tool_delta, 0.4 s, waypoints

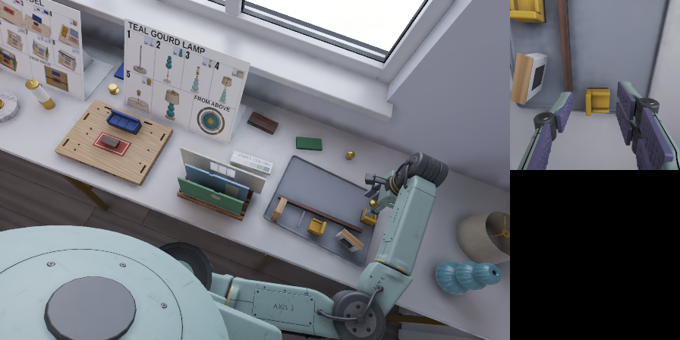R 461 787 281, -1 100 0, 38 0 93, 50. Base. Camera 911, 11 90 43, 99 -12 0

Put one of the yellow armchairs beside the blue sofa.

R459502538500499500500
